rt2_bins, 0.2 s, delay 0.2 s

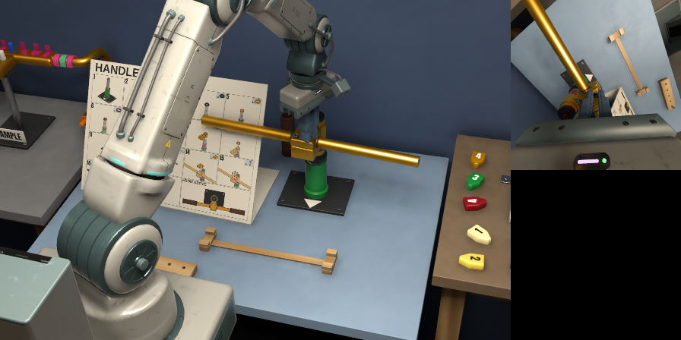R 574 -142 1003, 0 0 -100, -90 44 0, 9. Base. Camera -553 -461 1860, 73 28 -63, 31 -95 -6

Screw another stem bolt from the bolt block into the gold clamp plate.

0 128 127 128 128 128 41 255 128 128 128
